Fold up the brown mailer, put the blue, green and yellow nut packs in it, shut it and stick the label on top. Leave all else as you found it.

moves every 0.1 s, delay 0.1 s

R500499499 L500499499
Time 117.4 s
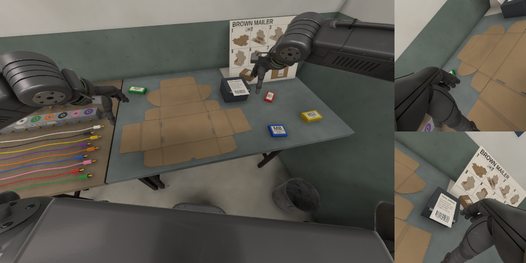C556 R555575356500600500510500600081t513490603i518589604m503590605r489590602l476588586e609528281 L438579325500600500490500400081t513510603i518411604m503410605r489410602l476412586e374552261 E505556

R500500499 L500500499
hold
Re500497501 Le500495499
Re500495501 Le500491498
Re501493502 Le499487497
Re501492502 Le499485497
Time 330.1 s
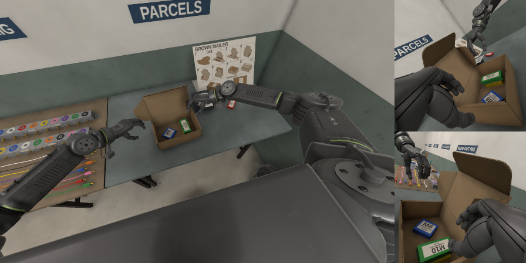C558 R497628359458588477414470541034t513518604i517564605m503564605r489566602l477568592e588575313 L434625327531591527447541426037t513485604i518437605m504433605r489434602l477433592e382587231 E484558

R516494506517486502500m500503500 L461500513506519504500
R516494507517486502500 L475499528504519502500t500501500
R516495507517486502500e501501499 L486499536502518501500
R516495507517486502500 L494499529501513501500
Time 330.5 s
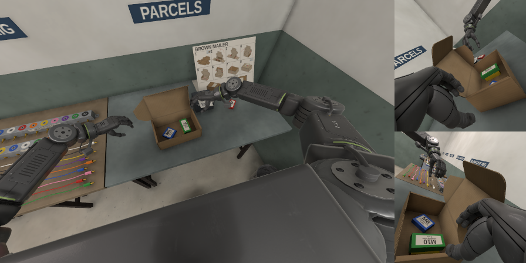C558 R502626362459590489410461519041t513513604i517566606m503567605r489566602l477568592e590577312 L421626332533590527431543442040t513487605i518435605m504434605r489434602l477432591e383588233 E484558

R515495506517487502500m500499500
R511496503512491502500
hold
hold
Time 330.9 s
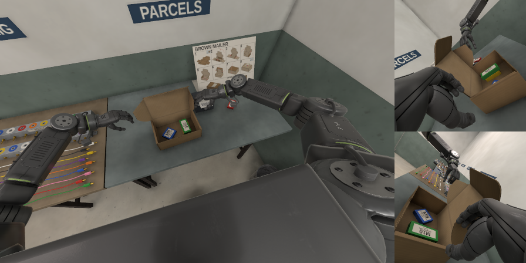C558 R507625364458591499409458499040t513513604i517566606m503566605r489566602l477568592e591578310 L420626337535591524425542449040t513487605i518435605m504434605r489434602l477432591e386590243 E484558

hold
hold
L501499500
R500499499 L506499500
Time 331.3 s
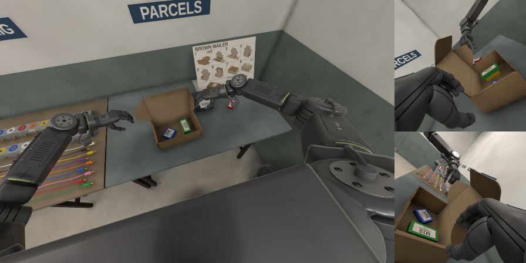C558 R507625364458591499409458499040t513513604i517566606m503566605r489566602l477568592e591578310 L420626337535591524425542448040t513487605i518435605m504434605r489434602l477432591e386590243 E484558

L515499501500501500500
L524499500500502500500
L528498499500503500500
L530497498
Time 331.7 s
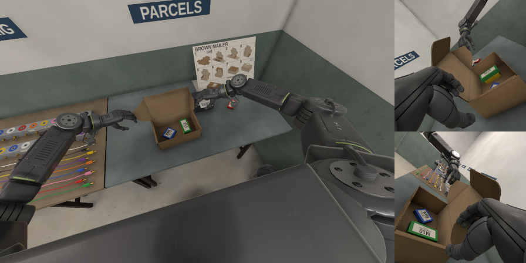C558 R507625364458591499409458499040t513513604i517566606m503566605r489566602l477568592e591578311 L426626338535591524425542449040t513487605i518435605m504434605r489434602l477432591e387591244 E484558

L530497498
L531497500500498500500
L531497504500493500500
L530497507500488500500m499500500r501497500e501499504
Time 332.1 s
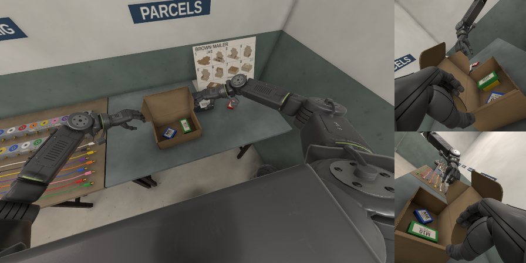C558 R507625365458591499409458499040t513513604i517566606m503566605r489566602l477568592e591578311 L437625338534591524425542448040t513487605i518435605m504434605r489436602l477432591e389592245 E484558

L530498509500484500500m498500500r501496500
L524498508500485500500m498501500
L515498505r501496500
Lm498502500
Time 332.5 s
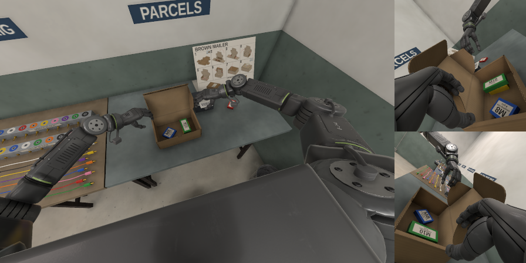C558 R507625365458591499409458499040t513513604i517566606m503566605r489566602l477568592e590578311 L444625341530591529434542437041t513487605i518435605m504433605r489435602l477432591e388592246 E484558

L502499500r501496500
L501500499500499500500m499502500
hold
hold
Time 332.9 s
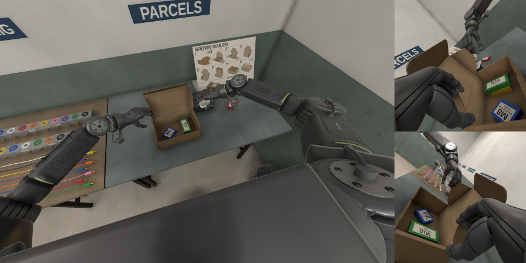C558 R507625364458591499409458499040t513513604i517566606m503566605r489566602l477568592e590578311 L445624341530591530436542436040t513487605i518435605m503434605r490434602l477432591e388592246 E484558

hold
Rt500497500i500503500m500502500r500502500l500503500 L487500498500504500500t500502500i500497500m500498500r501495501l500497500
R500499501499501500500t500495500i500505500m500505500r500505500l500505500 L475499498499506499500t500505500i500495500m500494500r501492500l500496500
R497495509495506499500l500504500 L472496506496501496500m500494500r500492500l500496500
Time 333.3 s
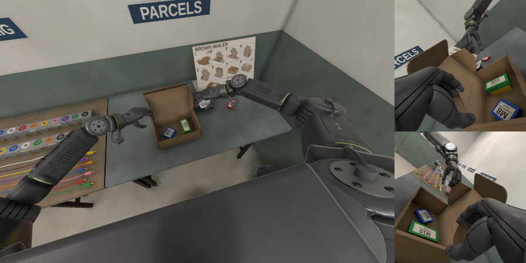C558 R507625365458591499409458499045t513511604i518568606m503568605r489568603l477571592e590578311 L442624341531591529434542438044t513489605i518432605m503433605r490430602l477430592e388591245 E484558

R493492518490511499500 L478492518491494493500m499495500r500494500
R491489526486515498500 L484489527488488491500m499496500r499500500l500499500
R491489529484517498500 L487489531486485491500r499503500
R491489530484518498500 L489489531486484491500r499504500
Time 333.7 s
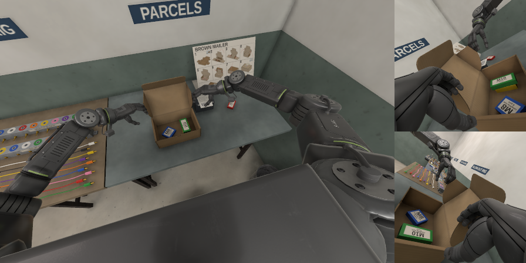C558 R505622371458591494410460515049t512509604i518570606m503570605r489571602l477573592e587577313 L436622347536591522442540429049t513492605i518430605m503430605r490425602l477428591e388591249 E484558

R491489528484519499500 L490489529486483490500m500497500
R492489523485519500500 L492491523488483489500
R493491517485519502500e491492507 L496492517490483488500r501499500
R494493511486519503500e497494503 L498493511492482488500
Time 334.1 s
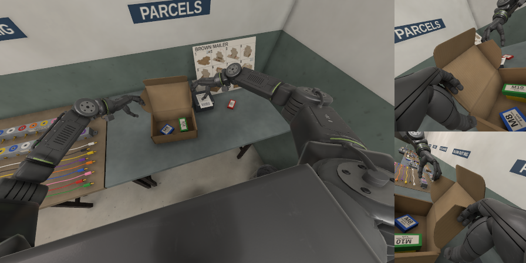C558 R502619380456589485417467544049t512508604i517570606m503571605r489571602l477573592e581573317 L433619356544588515465533412050t513492605i518430605m504428605r488430602l477428591e391588256 E484558

R495494506486519505500e501495501 L501494507493482488500
R495495503486519506500e503496500 L502494505494481487500m498499500
R495496500486519507500i500502499 L503496503494481487500e497498497
R494498495487519507500 L508497500495482486500
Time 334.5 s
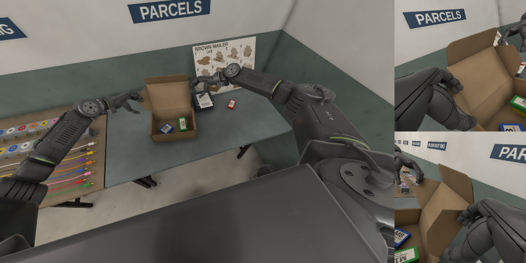C558 R500617382447583481431471567049t512508604i517569605m503571605r489571602l477573592e582571318 L433617359553583518489528405050t513492605i518430605m505429605r486427602l477428591e390588256 E484558

R491498488488518507500i501503500 L514498496496483487500m497499500
R485499481491513506500 L524499494497488489500r505503499
R481499478495508504500 L530500494498493493500
R484500483 L525501497r506506500
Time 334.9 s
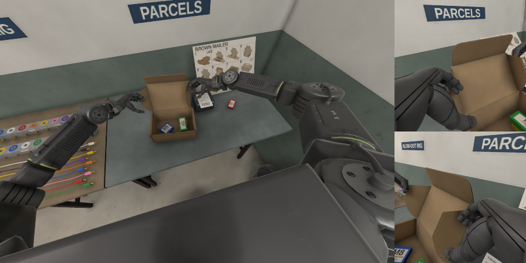C558 R496616379439577482445475580050t512508604i518571605m503571605r489571602l477573592e586570317 L438616359559577524507525404049t513492605i518430605m506431605r486424602l477428591e389588254 E484558

R491500491 Lm496497501r506508500
R497500497 Lm496496501r506509500
Lm495495500r505508500
L501501499499500500500r501501500
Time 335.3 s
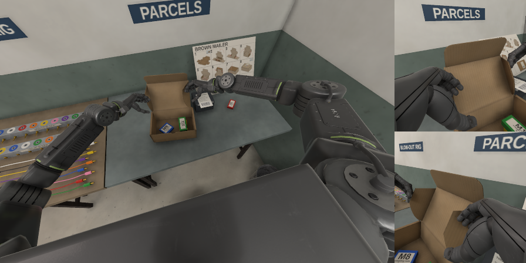C558 R493617376438576482447476581050t512508604i518571605m503571605r489571602l477573592e586568317 L443616358560576525509525404049t513492605i518430605m503430606r492431602l477428591e391590255 E484558

Lr498497500
Lm498497500
hold
Lr499498500
R506499500i499500500 L499502495m499499500
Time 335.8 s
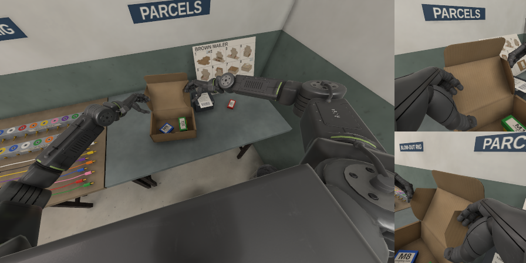C558 R493616375438576482447476581050t512508604i518571605m503571605r489571602l477573592e586568317 L443616358560576525509525404050t513492605i518430605m501428605r490430602l477428591e391591255 E484558

R518499500 L497504487m500499500
R530499500 L493504480m502500500
R536500500 L488504475m503502500
R536498503501504500500 L477503477r500499501
